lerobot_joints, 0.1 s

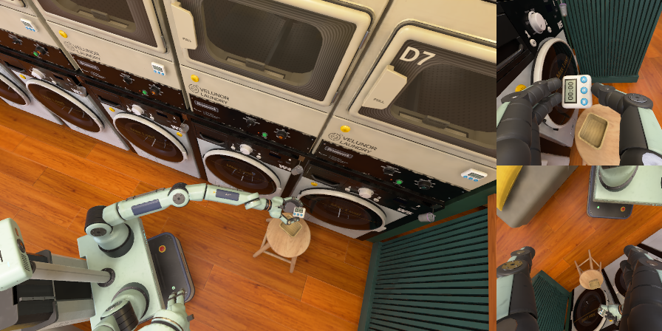R joints -3 -12 8 92 -65 130 -129, 348 -330 1125, 0 0 -100, 0 100 0, 152, tips 0 -92 177, 15 90 178, -15 90 178. L joints -6 80 29 37 -58 14 81, 995 -93 798, 79 -44 -42, -54 -82 -16, 53, tips 0 33 177, 15 -41 178, -15 -44 180. Torso joints 302. Camera 549 -318 2194, 20 38 -90, 92 -40 4
{"right_j1.pos": -3.3, "right_j2.pos": -12.1, "right_j3.pos": 7.8, "right_j4.pos": 92.1, "right_j5.pos": -65.2, "right_j6.pos": 129.5, "right_j7.pos": -129.5, "right_grip.pos": 100, "right_thumb_x.pos": 0.0, "right_thumb_y.pos": -91.8, "right_thumb_z.pos": 176.7, "right_index_x.pos": 15.2, "right_index_y.pos": 90.1, "right_index_z.pos": 178.2, "right_middle_x.pos": -15.2, "right_middle_y.pos": 90.1, "right_middle_z.pos": 178.2, "left_j1.pos": -6.0, "left_j2.pos": 79.5, "left_j3.pos": 29.4, "left_j4.pos": 37.1, "left_j5.pos": -57.8, "left_j6.pos": 14.5, "left_j7.pos": 80.9, "left_grip.pos": 34, "left_thumb_x.pos": 0.0, "left_thumb_y.pos": 32.6, "left_thumb_z.pos": 176.8, "left_index_x.pos": 15.2, "left_index_y.pos": -41.2, "left_index_z.pos": 178.5, "left_middle_x.pos": -15.2, "left_middle_y.pos": -43.6, "left_middle_z.pos": 179.9, "t1.pos": 302.3}

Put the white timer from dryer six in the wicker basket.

{"right_j1.pos": -3.3, "right_j2.pos": -11.8, "right_j3.pos": 8.1, "right_j4.pos": 91.2, "right_j5.pos": -66.0, "right_j6.pos": 130.7, "right_j7.pos": -130.3, "right_grip.pos": 100, "right_thumb_x.pos": 0.0, "right_thumb_y.pos": -91.7, "right_thumb_z.pos": 176.7, "right_index_x.pos": 15.2, "right_index_y.pos": 90.1, "right_index_z.pos": 178.2, "right_middle_x.pos": -15.2, "right_middle_y.pos": 90.1, "right_middle_z.pos": 178.2, "left_j1.pos": -6.1, "left_j2.pos": 79.2, "left_j3.pos": 29.7, "left_j4.pos": 37.0, "left_j5.pos": -57.9, "left_j6.pos": 15.0, "left_j7.pos": 80.6, "left_grip.pos": 25, "left_thumb_x.pos": 0.0, "left_thumb_y.pos": 28.3, "left_thumb_z.pos": 175.8, "left_index_x.pos": 15.2, "left_index_y.pos": -40.9, "left_index_z.pos": 178.4, "left_middle_x.pos": -21.2, "left_middle_y.pos": -36.6, "left_middle_z.pos": 178.9, "t1.pos": 277.0}
